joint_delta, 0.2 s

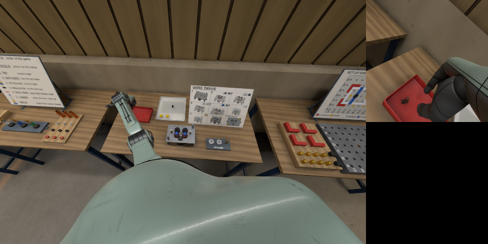R joints -7 44 50 -16 -61 28, 852 61 128, 0 0 -100, 95 -30 0, 14, tips 20 33 148, 21 79 150, 8 52 90, -13 48 80. Torso joints 719. Base. Head -26 56. Camera 94 -31 887, 50 -25 -83, -44 -90 0

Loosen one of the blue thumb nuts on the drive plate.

R502451611478425535502t500499500i500501500m500500499r500500500 B500500500 E501500
